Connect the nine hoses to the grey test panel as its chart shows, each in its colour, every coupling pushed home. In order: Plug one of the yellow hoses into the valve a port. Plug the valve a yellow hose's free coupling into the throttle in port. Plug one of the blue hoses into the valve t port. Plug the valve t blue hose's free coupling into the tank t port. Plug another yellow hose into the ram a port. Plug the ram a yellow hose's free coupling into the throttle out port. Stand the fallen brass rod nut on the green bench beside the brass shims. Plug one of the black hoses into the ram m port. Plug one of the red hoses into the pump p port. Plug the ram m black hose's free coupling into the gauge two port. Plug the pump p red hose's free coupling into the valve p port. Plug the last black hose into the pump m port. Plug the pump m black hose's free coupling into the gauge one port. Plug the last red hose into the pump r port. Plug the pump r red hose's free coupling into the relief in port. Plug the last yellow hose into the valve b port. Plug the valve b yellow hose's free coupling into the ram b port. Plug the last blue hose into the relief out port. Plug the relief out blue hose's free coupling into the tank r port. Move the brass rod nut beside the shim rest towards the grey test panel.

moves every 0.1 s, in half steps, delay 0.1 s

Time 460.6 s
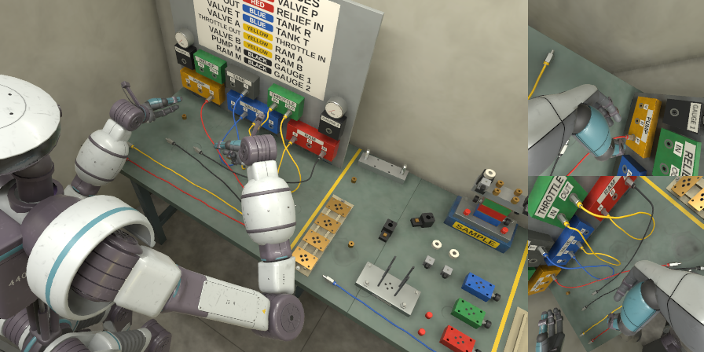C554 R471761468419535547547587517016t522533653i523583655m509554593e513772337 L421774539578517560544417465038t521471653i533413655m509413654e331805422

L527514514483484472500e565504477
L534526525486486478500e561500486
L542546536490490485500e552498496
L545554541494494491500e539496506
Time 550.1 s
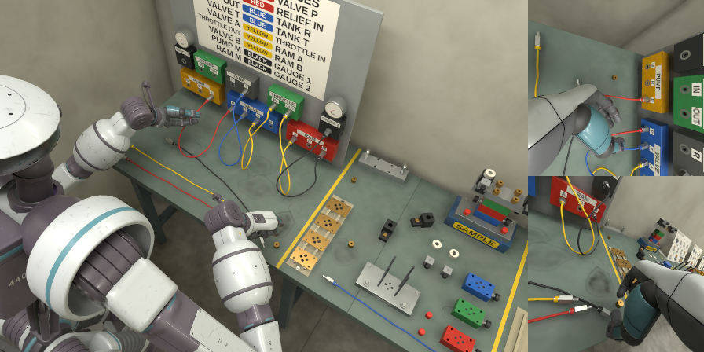C554 R504803412503600502595496532015t524533633i526584635m509554593e507765291 L440778524592529528539419456030t521467653i533417654m509417654e315795445

L508448472493538507500e490462562
L515452467493538507500e502466561
L511466456493540507500
L503478445493538507500
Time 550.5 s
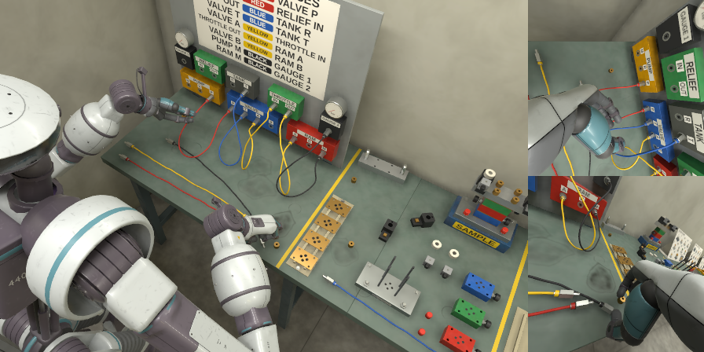C554 R503807411504600502595496532015t524533633i526584635m509554593e506765290 L438767515594533502530418451030t521467653i533417654m509417654e310788456

L498484439493538507500
R500500500 L497496434493538507500
L499500433493538507500
L504510437493538507500
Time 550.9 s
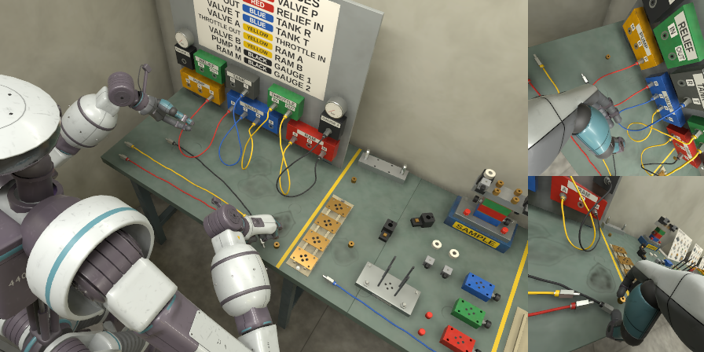C554 R503807411504600502595496532015t524533633i526584635m509554593e506765290 L438763502589538475521417449030t521467653i533417654m509417654e309784462

L509522444493538507500
L517534453493536505500
L524542462493534505500
L524540474495526505500
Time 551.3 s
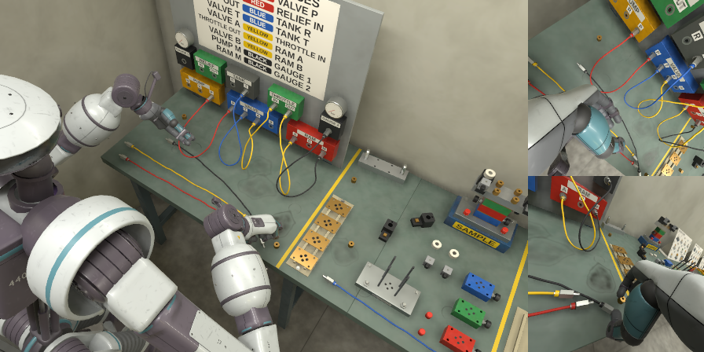C554 R503807411504600502595496532015t524533633i526584635m509554593e506765290 L439767488577540451511415448030t521467653i533417654m509417654e310783464

L518532485497518505500
L509518492
hold
L500500500500500500500
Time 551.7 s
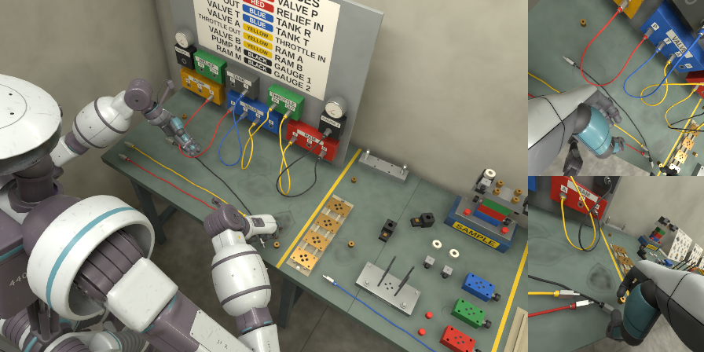C554 R503807411503600502595496532015t524533633i526584635m509554593e506765290 L443775482566540437505413450030t521467653i533417654m509417654e314783465

hold
hold
Lt500505501i500493502m499504497
Lt500519503i497478504m498519483
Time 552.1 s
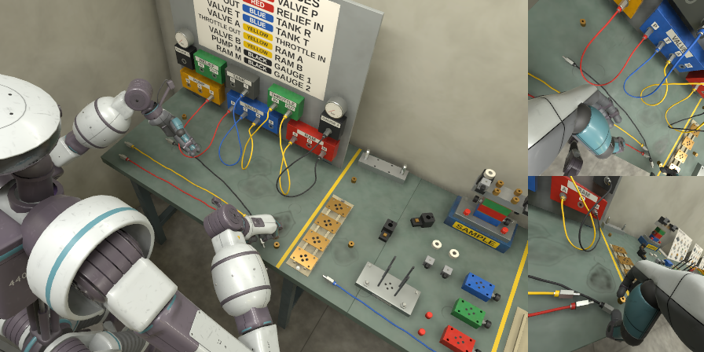C554 R503807411503600502595496532015t524533633i526584635m509554593e506765290 L443775482566540437505413450030t521467653i533417654m509417654e314783465

Lt500535501i496463501m498526463
Lt500538498i492464497m500523452
Lt500529496i492476495m501510463
Lt500515497i493490497m501500478
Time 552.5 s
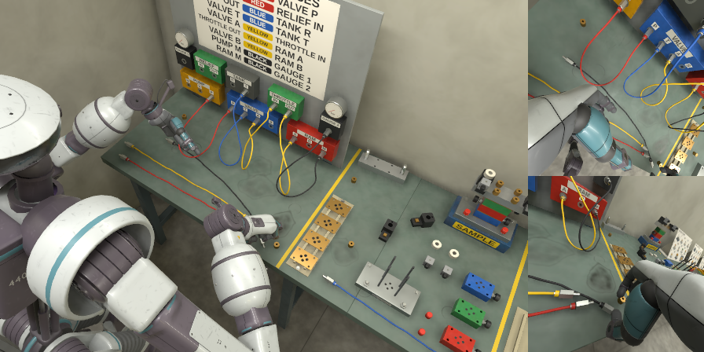C554 R503807411504600502595496532015t524533633i526584635m509554593e506765290 L443775482566540437505413450073t521504654i527377655m507446609e314783465

Lm501499490
hold
R500502500 Lt500498500i499501500m500501498
R502516500498500500500 Lt500495501i499504501
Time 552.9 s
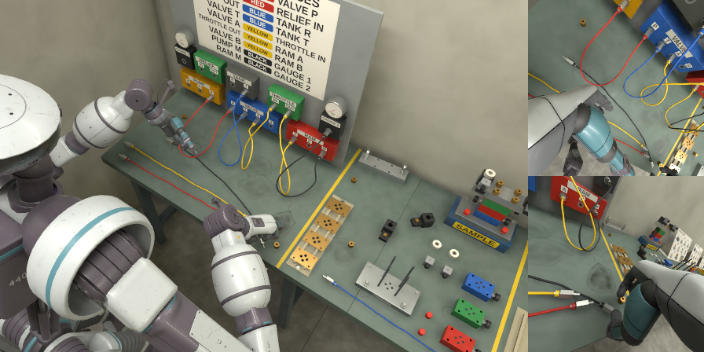C554 R503807411503600502595496532015t524533633i526584635m509554593e506765290 L443775482566540437505413450085t521514652i522371653m508445594e314783465

R502530500 Lt500492501i500507501
R502536500 Lt500490501i500509501
R502534500 Lt500489501i500510501
R500530500 Lt500489500i500510500
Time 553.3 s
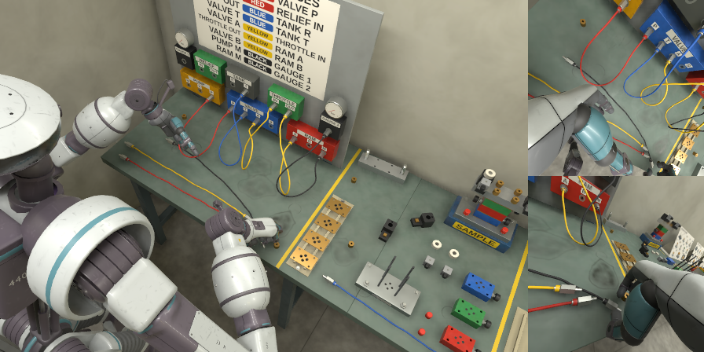C554 R503813411503600501595497532015t524533633i526584635m509554593e505766290 L443775482566540437505413450070t522503653i522381654m508446593e314783465

R498526500 Lt500489500i500511500
R500516500e500498498 Lt500489500i500511500
Lt500489500i500510500
R502502500 Lt500490500i500510500
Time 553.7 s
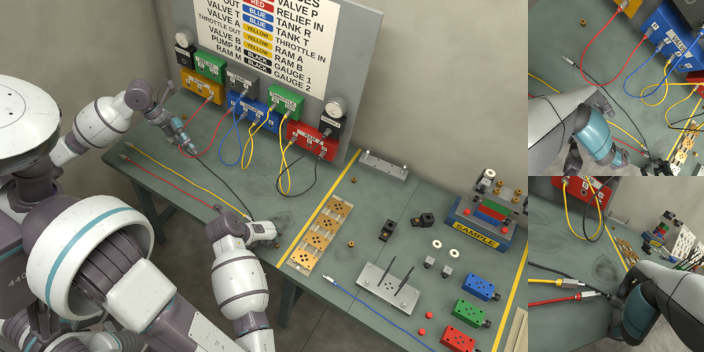C554 R503817411503600501595497532015t524533633i526584635m509554593e503767289 L443774482566540437505413450049t521490653i521394655m508446593e314783465

Rt501500501 Lt500491500i500510500
Lt500491500i500511500
Rt500503501i500497501 Lt500491500i501511500
R500502500500502500500t500504501i500496501 Lt500491500i501511500
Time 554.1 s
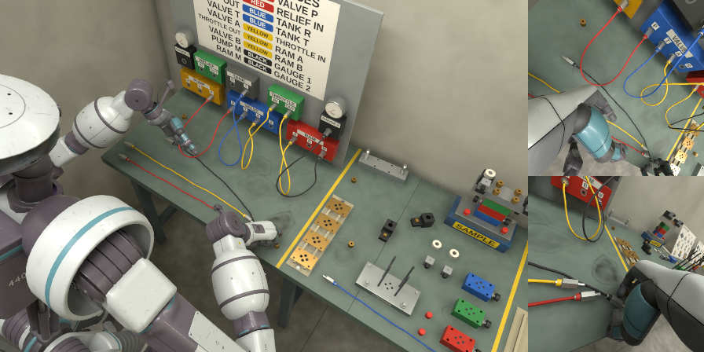C554 R503817411503600501595497532015t524533633i526584635m509554593e504767289 L443775482566540437505413450033t521480653i522406655m508446593e314783465

Rt500504500i500495500 Lt500490500i501505500
R502504500500500500500i501495500 Lt500497500i500504500
Rt500502500i501495500 Lt500496500
R500502500i500495500 Lt500497499i500505499m500500499
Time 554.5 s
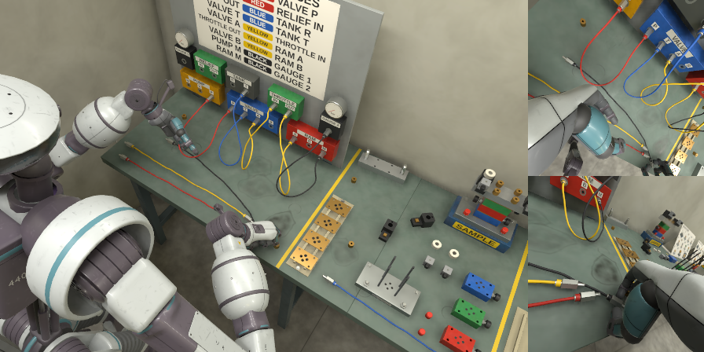C554 R503817411503600501595497531008t524538633i526578635m509554593e503767289 L443775482566540437505413450019t521469654i523415655m508446593e314783465

Rt500502500i500495500 Lt501485497i502515497m500500497
Rt500503500i500501500 Lt500497499i500502499m500499500
Rt500501499i500498499m500500499 Lt501490498i501508498m500500498
Rt501505497i501494497m500500496 Lt500507502i499492502m500500502
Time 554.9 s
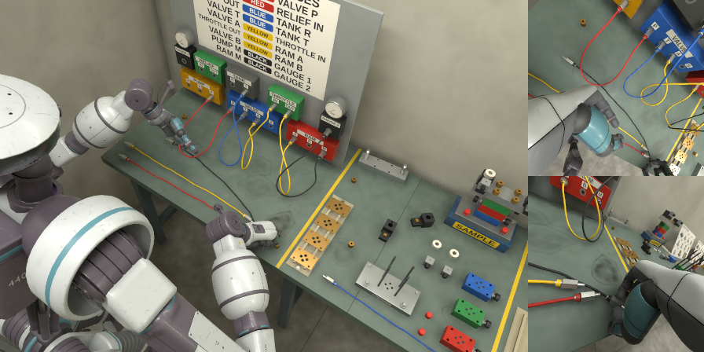C554 R503817411503600501595497532005t524539633i527575635m509554593e503767289 L443775482566540437505413450006t522461652i524423653m508446592e314783465

Rt501508497i502490496
Rm500500496
Rt501509497i502491496m500500496 Lt499503500
R500492500t501509497m500500496
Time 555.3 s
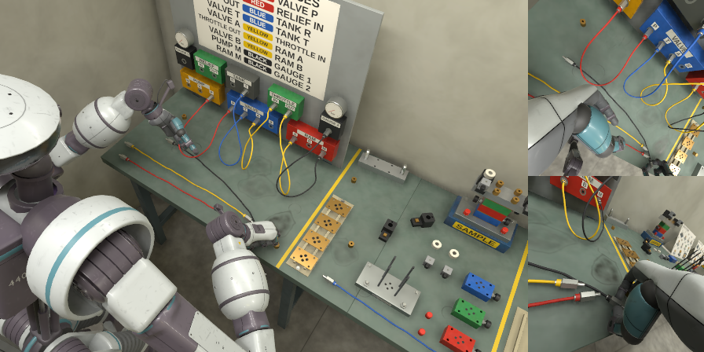C554 R503817411503600501595497531003t524540632i527573634m509554589e503767289 L443775482566540437505413450014t522466654i523418655m508446593e314783465

R500478500i501490496m500500496
R495462509502494498500t501509497m500500496
R483450523503488495500
R473446537505482495500t501510496i502491496m500500496
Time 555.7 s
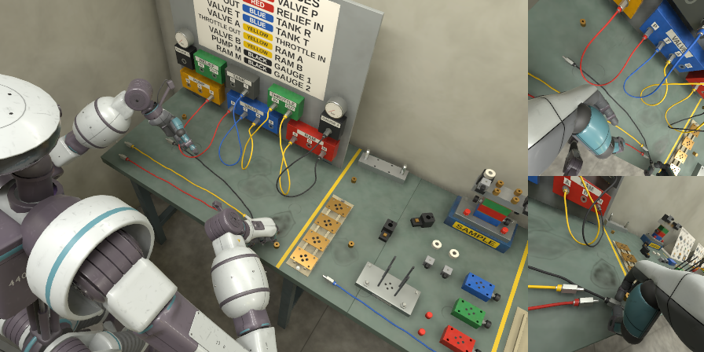C554 R503812412504600502594496534001t524541633i527571635m509554583e504766290 L443775482566540437505413450015t521467653i523417655m508446593e314783465

R467446548509478494500e515502530
R464450552511474492500e517500530
R466458552511472492500i501490495m500501498
R467466548511472492500
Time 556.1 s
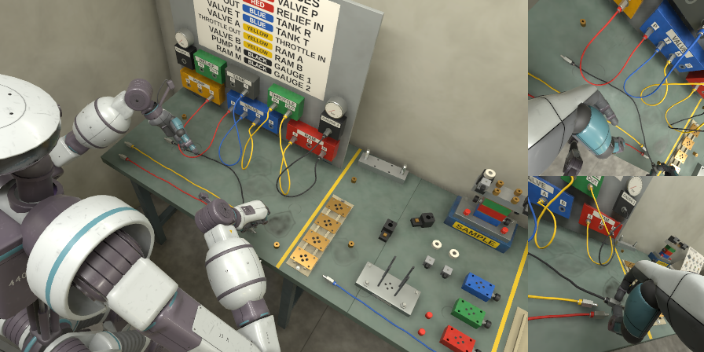C554 R496800422509599509586488549001t524542633i528571635m509554580e507767296 L443775482566540437505413450015t521467653i523417655m508446593e314783465

R469476546511472492500
R469482544511472492500
R470486541511472492500
R472488541513472492500
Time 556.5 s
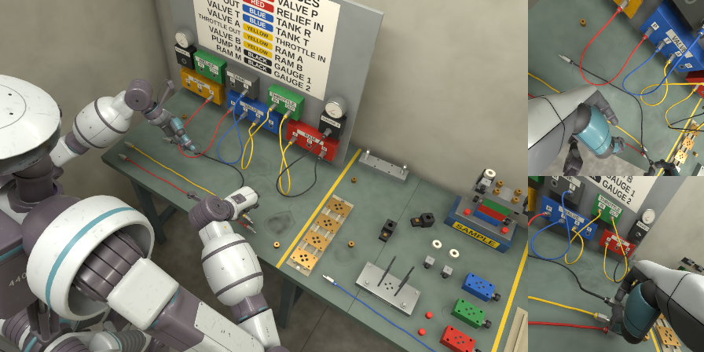C554 R489795433512598518573479565001t524542633i527571635m509555578e508768300 L443775482566540437505413450015t521467653i523417655m508446593e314783465

R472490541513472494500e511488504
R472490541511472494500
R472488543511472492500
R472490543511472492500
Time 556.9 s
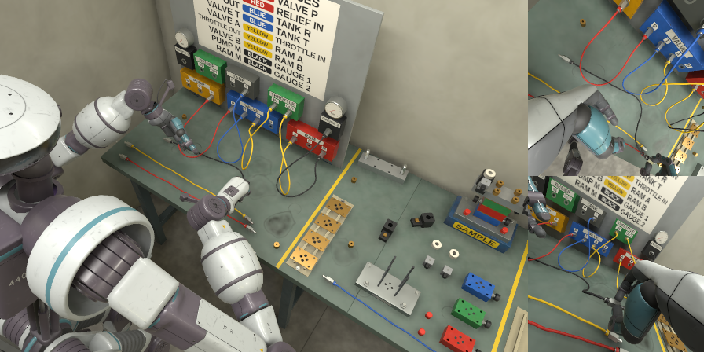C554 R483792442513595529557469576001t524542633i527571635m509555578e510767302 L443775482566540437505413450015t521467653i523417655m508446593e314783465

R472490541511472494500
R474488541511472494500
R474488541513470492500
R474490541513470492500e516488514 L507504495
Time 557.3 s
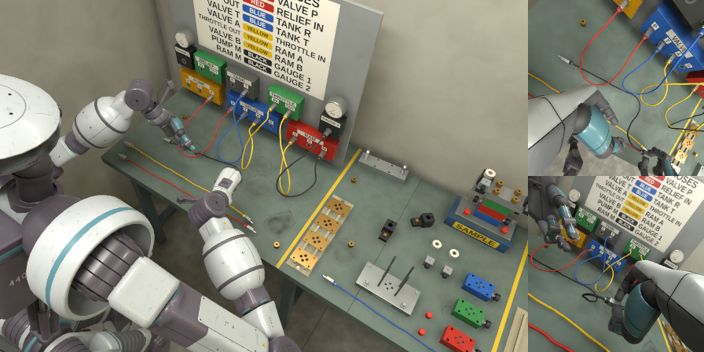C554 R477790451511592538539460583001t524542633i527571635m509555578e512767305 L443775482566540437505413450015t521467653i523417655m508446593e314783465

R474490543511472494500e517488518 L520510483
R474490543511472494500e516490522 L538518470
R474488543511472494500e516490522 L552524459
R477492536509474494500 L550526460
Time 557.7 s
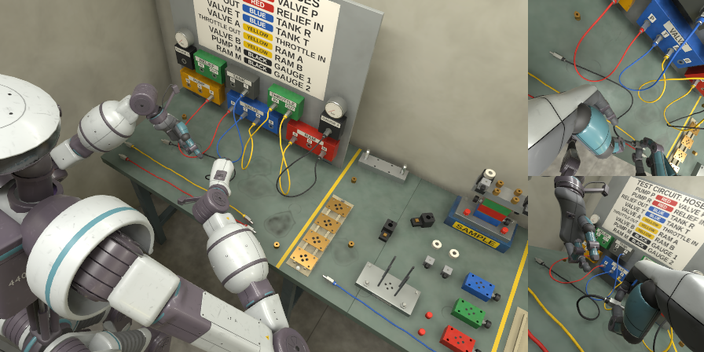C554 R471787460508588547521452586001t524542633i527571635m509555578e515765309 L448776479566540437505413450015t521467653i523417655m508446593e317784464

R484490529509480494500 L539518467
R489496518506488497500 L523512480
R493498509502494500500 L509506491
hold
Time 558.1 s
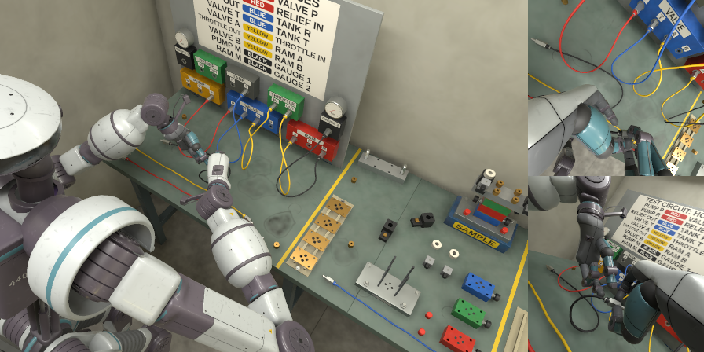C554 R467786466504585553506447585001t524542633i527571635m509555578e517764313 L457781471566540437505413450015t521467653i523417655m508446593e324788461

hold
hold
L500500500502500500500
hold
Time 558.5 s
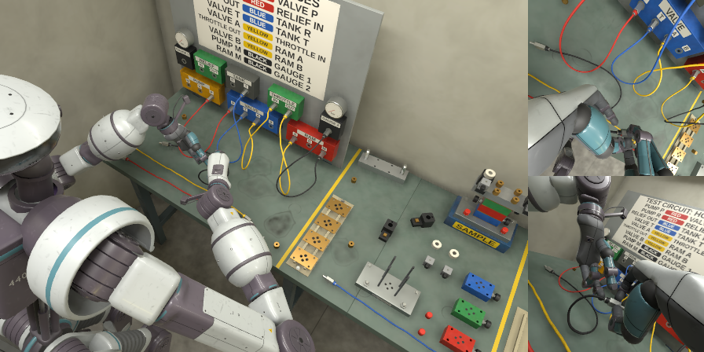C554 R467786467504585553505447585001t524542633i527571635m509555578e517763314 L457781471566540437505413450015t521467653i523417655m508446593e324788461

L502504500501502494500
L508508499500504486500
L512512496499504482500
L513514492499504482500
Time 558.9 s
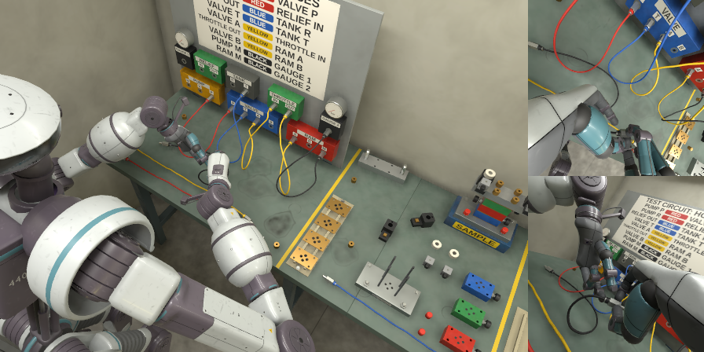C554 R467786467504585553505447585001t524542633i527571635m509555578e517763313 L458782471567537436498414449015t521467653i523417655m508446593e323789459

L518514485500504488500
L521512480501502494500
L516506485
hold
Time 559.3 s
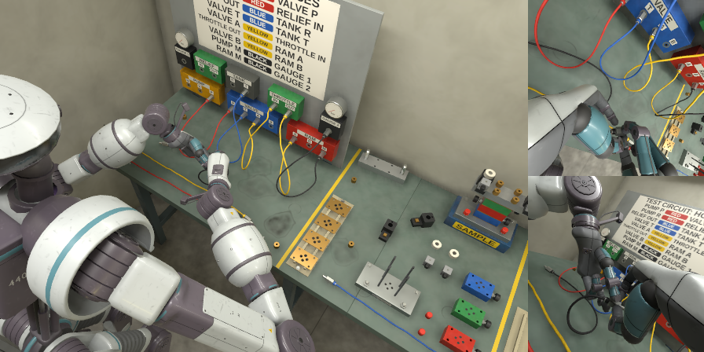C554 R467786467504585553505447585001t524542633i527571635m509555578e517763313 L462785468568532434491414449015t521467653i523417655m508446593e322792455

hold
hold
hold
hold
Lt500496500i500504500
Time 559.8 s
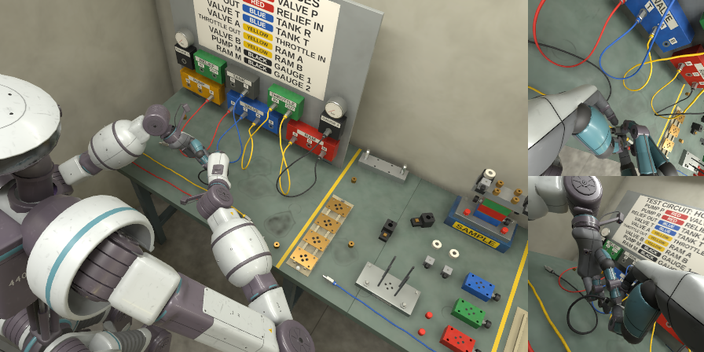C554 R467786467504585553505447585001t524542633i527571635m509555578e517763313 L462785468568532434491414449015t521467653i523417655m508446593e323792454

Lt500494500i500505500
Li500505500
Lt500495500i500505500
Lt500496500i501505500
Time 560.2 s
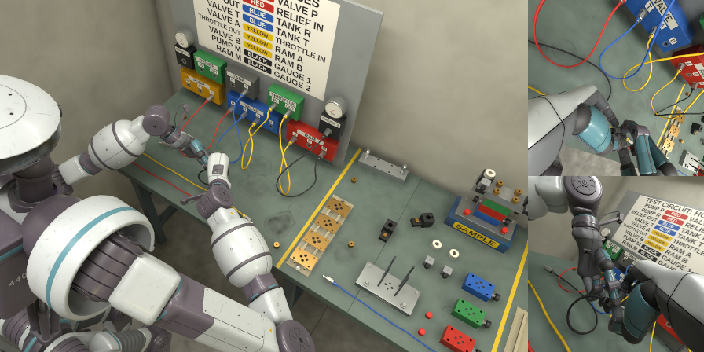C554 R467786467504585553505447585001t524542633i527571635m509555578e517763313 L462785468568532434491414449008t521462653i523422655m508446593e323792454

Lt500496500i501506500
Lt500498500i501506500
Lt500496499i500504499m500500499
Lt501487496i502512495m500500497
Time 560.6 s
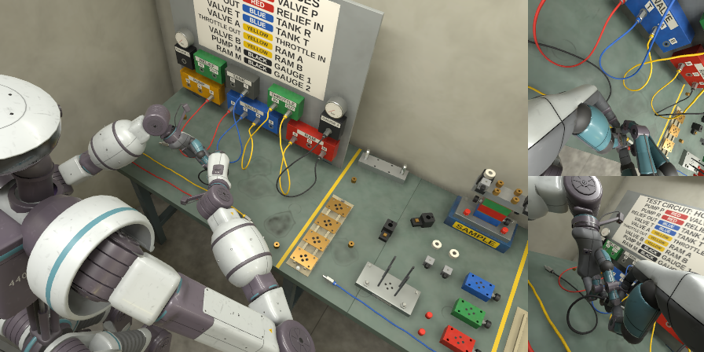C554 R467786467504585553505447585001t524542633i527571635m509555578e517763313 L462785468568532434491414449003t521460654i524427656m508446593e323792454

Lt502479493i503520492m500501496
Lt503477492i504522491m500500496
Lt503477492i504522491m500500496
Lm500500496
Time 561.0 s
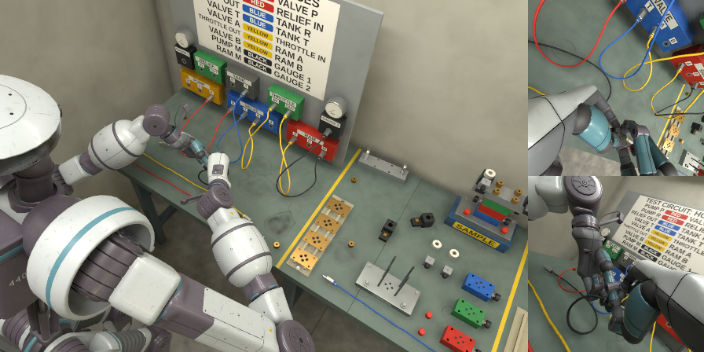C554 R467786467504585553505447585001t524542633i527571635m509555578e517763313 L462785468568532434491414449000t521458653i524427655m508446589e323792454

Lm500500496
Lm500500496
Rt501505498i501495497
Rt500500499i500499500 Lm500500496
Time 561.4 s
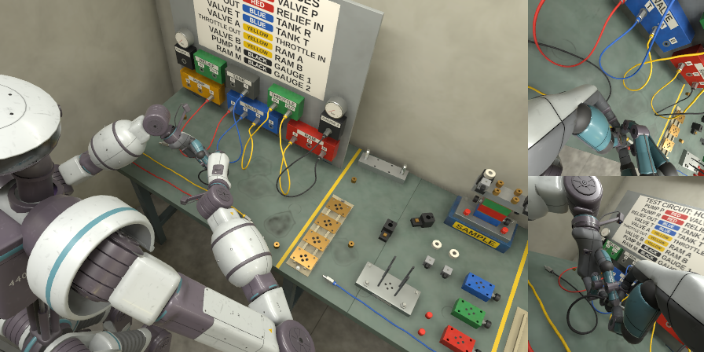C554 R467786467504585553505447585001t524542633i527571635m509555578e517763313 L462785468568532434491414449000t521458653i524428655m508446584e323792454

Rt500499500i500501500
Rt500499500
Rt500499500i500501500 Lm500499498
Rt500498500i500502500
Rt500494500i499506500m500500501
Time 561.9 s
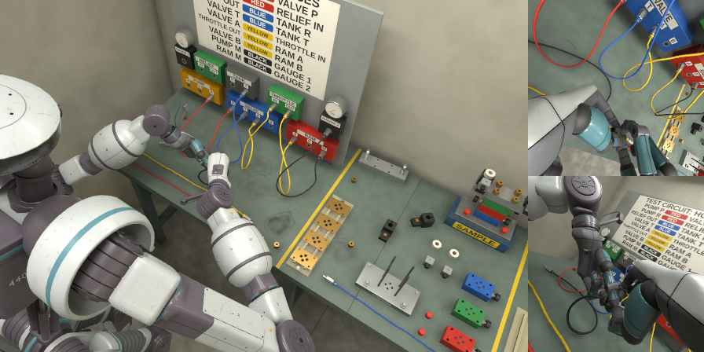C554 R467786467504585553505447585004t524540633i527573636m509555578e517763313 L462785468568532434491414449001t521457653i524428655m508445580e323792454

Rt500492501i498512500m500499507
R512498496t500491501i498511500m500498509
R531490491t500495500m500498509
R550474484t500498500i500502500m500500507
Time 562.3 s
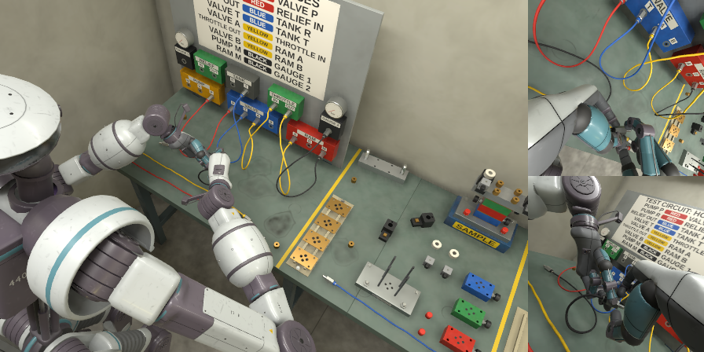C554 R468785466504585553505447585017t524531633i525585636m509554586e517763313 L462785468568532434491414449001t521457653i524428655m508445579e323792454

R563456476m500501505
R568446467500504500500e540418457
R566444459498510502500
R556462459496520503500m500500501 L489498506500496500500
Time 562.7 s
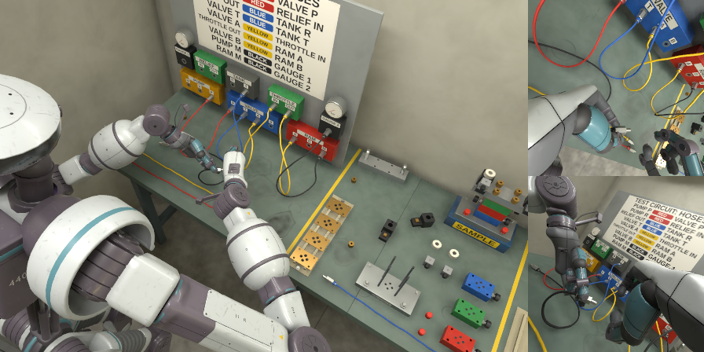C554 R480777462505585553506447585019t524531633i525586636m509554592e525750306 L462785468568532434491414449001t521457653i524428655m508445579e323792454

R538496461492530503500 L468492517500488502500
R525514466492536503500 L447484535500478502500
R519522469492538501500 L429476552500470502500
R518524471492538501500 L424478567501466504500
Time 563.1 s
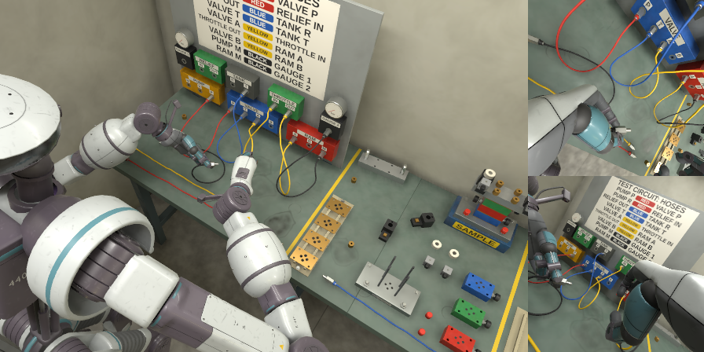C554 R491775452513587547527452583019t524531633i525586636m509554593e525746299 L454782473575532443498414449001t521457653i524428655m508445579e317791453

R516524471490536502500e480542513 L430480580501466504500
R516520475492532501500e484534515 L444486590501466504500
R513518482494524501500 L459492598501466504500
R509512491496516501500 L470496602501468504500
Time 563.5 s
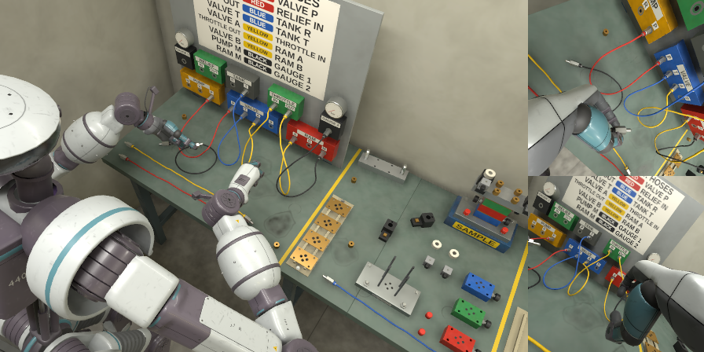C554 R495779446521590538547457577019t524531633i525586636m509554593e520753300 L440778492586535464513415449001t521457653i524428655m508445579e305789452

L476500605501470504500
L479500607501470504500e508488525
L479500607501470504500e510488527
L478500605501468504500e516490524
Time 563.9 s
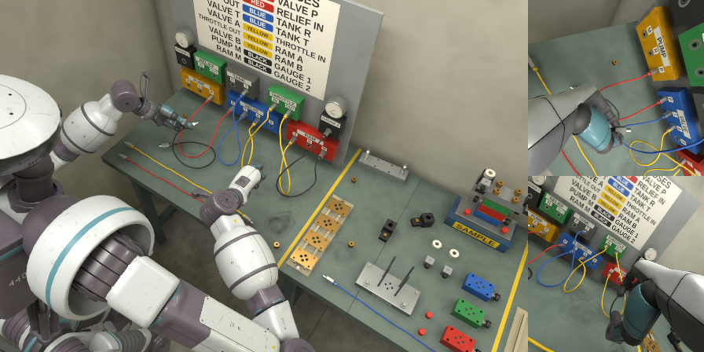C554 R496780445523591536551458575019t524531633i525586636m509554593e519756301 L435778515591537483526415454001t521457653i524428655m508445579e305787455

R500500498 L478500605501468504500
L472504604501468504500
L463510599503468504500
L452520591503468504500
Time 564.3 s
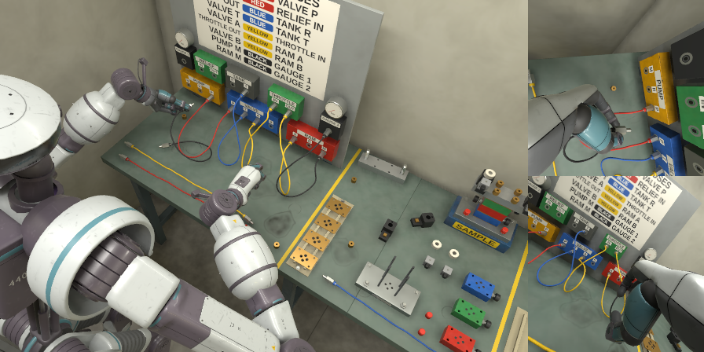C554 R496780445523591535551458575019t524531633i525586636m509554593e519756301 L429779538592539504538416461001t521457653i524428655m508445579e309785460

L438528579501468504500e486496498
L439534573501470504500
L451538571503476504500
L477540571501482504500
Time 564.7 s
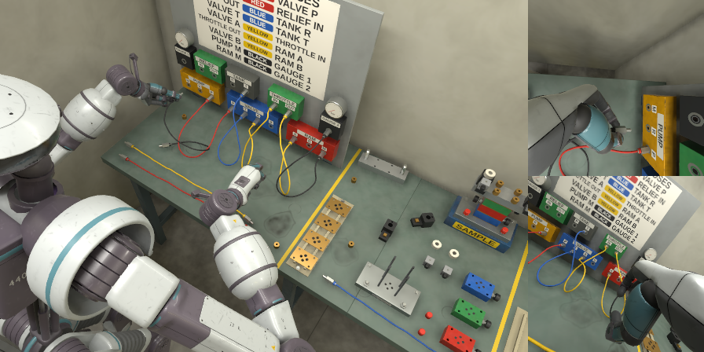C554 R495780445523591535551458575019t524531633i525586636m509554593e519756301 L416785556588542524547417470001t521457653i524428655m508445579e307784460

L504532572500488502500
L522522563500492502500
L528516548e537490527
L523508531
